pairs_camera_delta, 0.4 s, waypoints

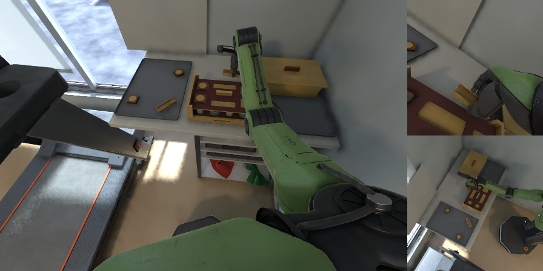R 136 -289 758, 1 54 84, 13 -83 54, 26, tips 15 28 124, 23 69 125, 6 68 125, -10 43 56. Base. Camera 601, 0 -55 -84

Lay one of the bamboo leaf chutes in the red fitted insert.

position x=-2 y=-1 z=+3 rotation rx=-0.2 ry=+0.1 rz=-0.1 grip=-14 thumb thumb_x=+1 thumb_y=+11 thumb_z=-3 index index_x=+0 index_y=-6 index_z=-1 middle middle_x=+0 middle_y=-6 middle_z=-2 ring ring_x=+0 ring_y=+0 ring_z=+0 | base forward=-1 left=+0 turn_left=-0.1
